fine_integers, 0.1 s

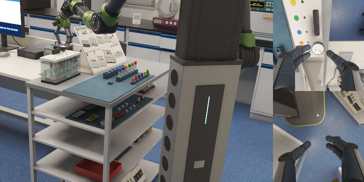R 151 -223 713, 0 0 -100, 100 0 0, 39, tips 0 -29 145, 12 28 147, -12 28 147. L 703 440 1050, 0 0 -100, 77 64 0, 42, tips 0 30 145, 12 -29 147, -12 -29 147. Base. Camera -1176 649 1435, 89 -32 -33, -31 -95 7
15140,-22308,71299,22192,22221,-37,3946,0,-2894,14516,1151,2763,14669,-1152,2763,14669,70316,44027,105046,13340,28422,46,4182,0,2992,14526,1151,-2910,14701,-1152,-2890,14670,0,0,0

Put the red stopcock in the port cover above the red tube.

15144,-22297,71303,22188,22217,-42,3962,0,-2870,14554,1151,2760,14665,-1151,2760,14665,68853,41504,105917,13278,28455,35,1940,0,1888,14527,1152,-1836,14701,-1151,-1857,14670,-4,5,5
